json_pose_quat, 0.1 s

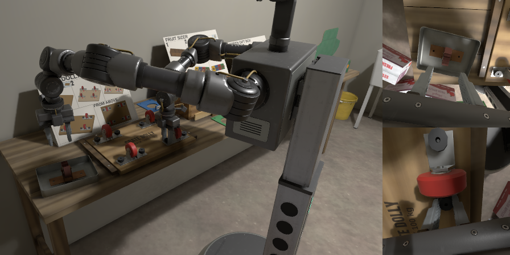R 460 45 41, 0 0 -100, -99 17 0, 24. L 642 441 174, 0 0 -100, -47 -88 0, 52. Base. Camera -216 1004 751, 44 -76 -48, -85 -52 4
{"right": {"position": [0.460, 0.045, 0.041], "rotation": [0.001, -0.644, 0.765, 0.000], "gripper": 0.024}, "left": {"position": [0.642, 0.441, 0.174], "rotation": [0.000, -0.971, 0.240, 0.001], "gripper": 0.052}, "base": [0.000, 0.000, 0.000]}

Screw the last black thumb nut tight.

{"right": {"position": [0.460, 0.044, 0.041], "rotation": [0.001, -0.630, 0.777, 0.000], "gripper": 0.017}}
